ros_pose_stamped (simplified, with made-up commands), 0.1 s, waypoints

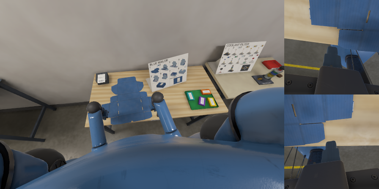R 358 -169 104, 1 -5 -100, 13 -99 5, 0. L 360 246 105, 1 5 -100, -14 -99 -5, 0. Base. Head -10 60. Camera 96 -12 861, 49 -9 -87, -18 -98 0
right_pose: {position: {x: 0.3583, y: -0.1695, z: 0.1038}, orientation: {x: 0.997, y: 0.066, z: 0.001, w: 0.025}}
right_gripper: {position: 0.0000}
left_pose: {position: {x: 0.3605, y: 0.2458, z: 0.1047}, orientation: {x: -0.997, y: 0.070, z: -0.002, w: 0.025}}
left_gripper: {position: 0.0000}
base: {forward: 0.0000, left: 0.0000, turn_left: 0.000}
head: {pan: -0.179, tilt: 1.050}

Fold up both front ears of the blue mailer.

right_pose: {position: {x: 0.3589, y: -0.1696, z: 0.0942}, orientation: {x: 0.997, y: 0.066, z: 0.001, w: 0.025}}
right_gripper: {position: 0.0002}
left_pose: {position: {x: 0.3605, y: 0.2458, z: 0.0950}, orientation: {x: -0.997, y: 0.070, z: -0.002, w: 0.025}}
left_gripper: {position: 0.0001}
base: {forward: -0.0001, left: 0.0000, turn_left: 0.000}
head: {pan: -0.178, tilt: 1.050}
